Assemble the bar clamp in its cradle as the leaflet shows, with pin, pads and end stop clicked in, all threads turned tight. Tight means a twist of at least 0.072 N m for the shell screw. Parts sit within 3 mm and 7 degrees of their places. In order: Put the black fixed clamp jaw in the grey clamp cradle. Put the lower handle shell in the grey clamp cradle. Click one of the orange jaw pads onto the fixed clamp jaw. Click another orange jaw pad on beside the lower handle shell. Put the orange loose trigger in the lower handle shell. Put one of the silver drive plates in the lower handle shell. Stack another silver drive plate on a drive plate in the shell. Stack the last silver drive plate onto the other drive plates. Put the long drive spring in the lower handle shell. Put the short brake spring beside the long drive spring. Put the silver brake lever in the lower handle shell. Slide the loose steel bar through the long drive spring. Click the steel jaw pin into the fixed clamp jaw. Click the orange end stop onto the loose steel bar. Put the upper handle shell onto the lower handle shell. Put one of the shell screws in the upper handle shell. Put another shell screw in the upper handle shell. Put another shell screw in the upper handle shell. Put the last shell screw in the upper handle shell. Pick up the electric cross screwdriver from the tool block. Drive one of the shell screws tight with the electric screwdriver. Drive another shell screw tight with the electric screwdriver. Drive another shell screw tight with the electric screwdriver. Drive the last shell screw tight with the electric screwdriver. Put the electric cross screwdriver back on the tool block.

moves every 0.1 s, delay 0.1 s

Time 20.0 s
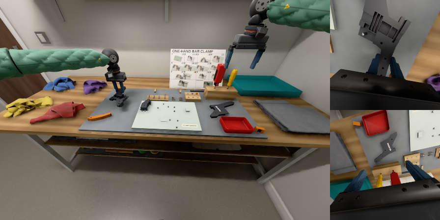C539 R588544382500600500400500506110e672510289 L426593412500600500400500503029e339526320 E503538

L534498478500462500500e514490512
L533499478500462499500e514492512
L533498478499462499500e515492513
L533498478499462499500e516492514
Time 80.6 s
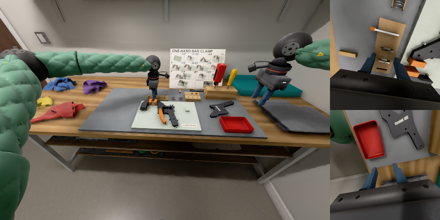C539 R607573354500600500506500600043e688528258 L483602411500600500494500400051e373531349 E503538

hold
hold
L499498499
L499492499
L499484499
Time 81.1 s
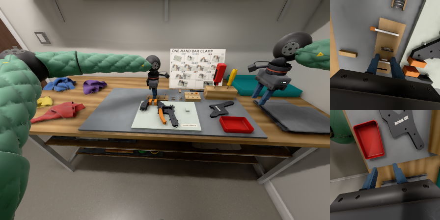C539 R607573354500600500506500600043e688528258 L483602411500600500494500400032e373531349 E503538

L500475497
L503471492e505487500
L510475476e506486500
L518484458
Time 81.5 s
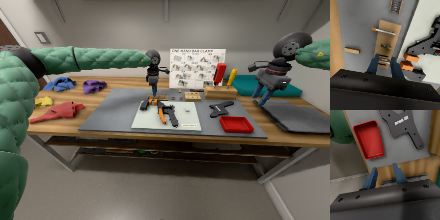C539 R607573354500600500506500600043e689528258 L484594409500600500494500400032e373527348 E503539

L523493447
L525496443499499500500
L525500445e513495506
L521503452
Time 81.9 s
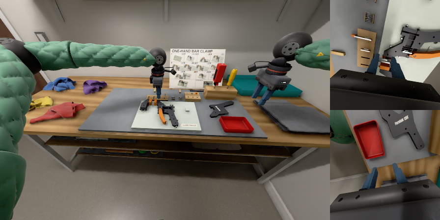C539 R607573354500600500506500600043e688528258 L492590390500600501494501400032e373523348 E503538

L514509466
L506513482
L502511494
L500504498
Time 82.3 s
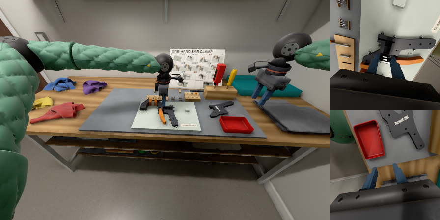C539 R607573354500600500506500600043e688528259 L499593376500600500495500400032e376523349 E503538

hold
hold
hold
hold
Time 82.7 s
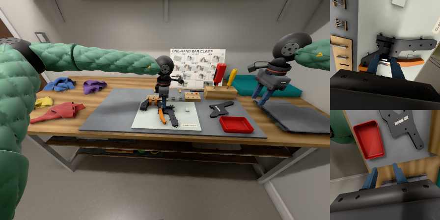C539 R607573354500600500506500600043e688528258 L499595376500600500495500400032e376524349 E503538

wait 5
L499499499
L499500499
L499501499
L499501499
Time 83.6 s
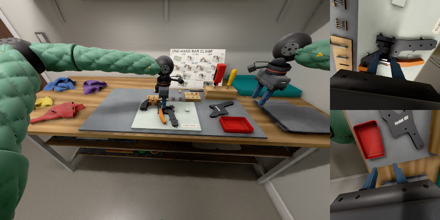C539 R607573354500600500506500600043e688528258 L499595376500600500495500400032e376524349 E503538

L499501500
L499501500
L499501499
L499499499
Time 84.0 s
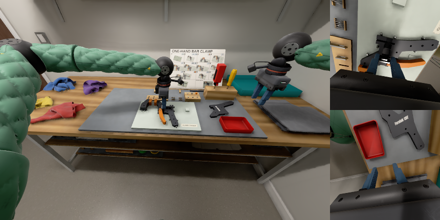C539 R607573354500600500506500600043e688528258 L499596376500600500495500400032e376524350 E503538

hold
hold
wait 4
L500499499
L501500498
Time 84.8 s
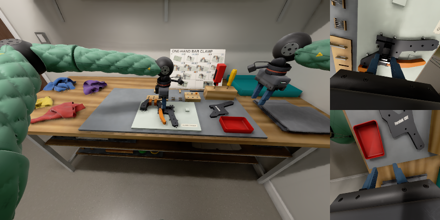C539 R607573354500600500506500600043e688528258 L499596376500600500495500400032e376524350 E503538

hold
hold
hold
L497498499
hold
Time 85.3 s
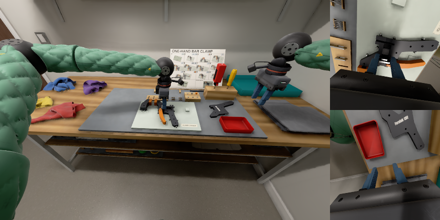C539 R607573354500600500506500600043e688528258 L499596376500600500495500400032e377524350 E503538

hold
L499499500
hold
L500500499
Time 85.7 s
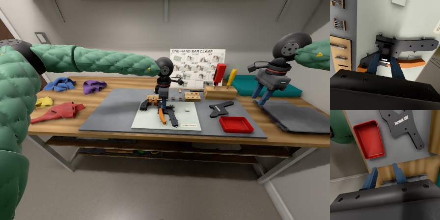C539 R607573354500600500506500600043e688528258 L499596376500600500495500400032e376525350 E503538

L500501499
L499503499
L499503499
L499502499
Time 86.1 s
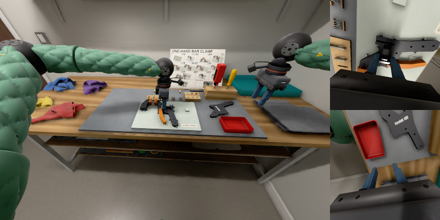C539 R607573354500600500506500600043e688528258 L499597376500600500495500400032e377525350 E503538

L499502499
hold
L499500499
hold
